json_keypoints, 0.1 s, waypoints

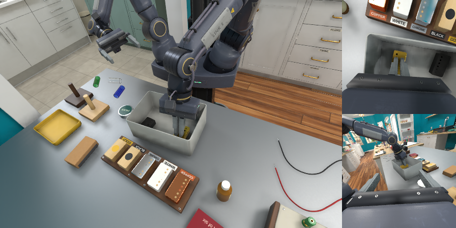R 383 -167 177, 48 86 -15, 86 -50 -10, 110. L 580 117 35, 28 0 -96, 1 -100 0, 6. Camera 889 276 502, -59 -34 -74, -38 92 -12
{"right": {"points": [325.2, -270.4, 195.2, 327.3, -134.4, 183.6, 439.0, -199.4, 170.1]}, "left": {"points": [546.5, 116.5, 150.4, 580.2, 103.7, 35.2, 580.0, 129.7, 35.2]}}

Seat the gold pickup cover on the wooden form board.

{"right": {"points": [325.3, -270.4, 195.2, 327.4, -134.4, 183.6, 439.2, -199.4, 170.2]}, "left": {"points": [545.0, 113.6, 152.2, 579.2, 99.8, 37.2, 579.0, 127.8, 37.2]}}
